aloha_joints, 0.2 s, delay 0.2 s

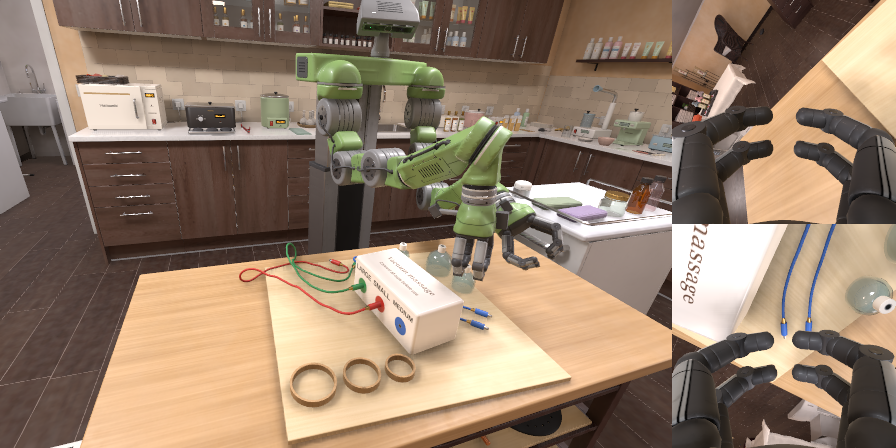R joints 10 38 55 26 125 145 2, 663 -289 126, 13 3 -99, -36 93 -2, 15, tips 18 -16 130, 18 15 130, -18 15 130, -18 -15 130. L joints -31 33 8 85 143 75 -146, 727 -114 131, 86 -22 -46, -50 -53 -68, 20, tips 18 18 130, 18 -18 130, -18 -18 130, -18 18 130. Torso joints 624. Base. Camera 947 -858 479, -72 56 -41, 60 80 5
[-0.537, 0.568, 0.132, 1.479, 2.491, 1.314, -2.554, 0.16, 0.018, 0.018, 0.130, 0.018, -0.018, 0.130, -0.018, -0.018, 0.130, -0.018, 0.018, 0.130, 0.177, 0.664, 0.956, 0.454, 2.186, 2.536, 0.034, 0.12, 0.018, -0.016, 0.130, 0.018, 0.015, 0.130, -0.018, 0.015, 0.130, -0.018, -0.015, 0.130, 0.624, 0.000, 0.000, 0.000]

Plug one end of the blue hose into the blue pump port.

[-0.539, 0.568, 0.132, 1.480, 2.490, 1.314, -2.554, 0.16, 0.018, 0.018, 0.130, 0.018, -0.018, 0.130, -0.018, -0.018, 0.130, -0.018, 0.018, 0.130, 0.115, 0.850, 0.508, 0.587, 2.347, 2.255, 0.525, 0.14, 0.018, -0.016, 0.130, 0.018, 0.017, 0.131, -0.018, 0.016, 0.131, -0.018, -0.016, 0.131, 0.624, 0.000, 0.000, 0.000]
